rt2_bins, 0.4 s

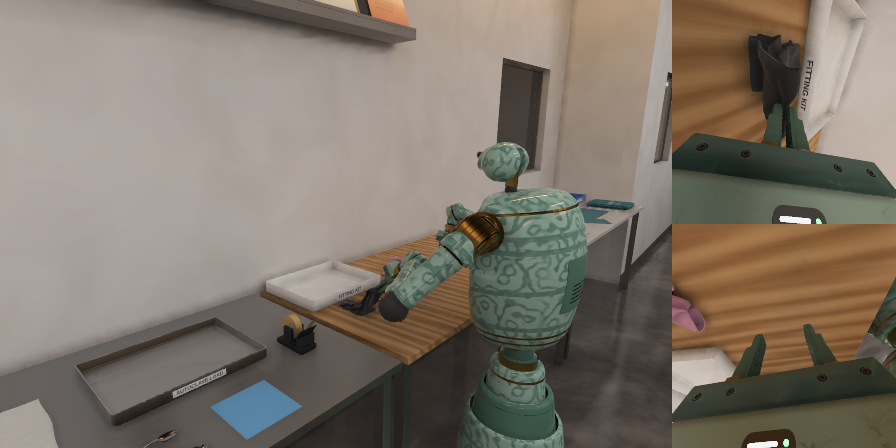R 429 -244 142, 4 26 -97, -99 -8 -7, 54. L 490 133 99, 75 -1 -66, 65 -18 74, 8. Base. Camera -474 1359 706, 68 -70 -22, -71 -70 -1

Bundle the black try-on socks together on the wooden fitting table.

0 128 128 128 128 128 128 130 103 126 110 127 126 128 236 128 128 128
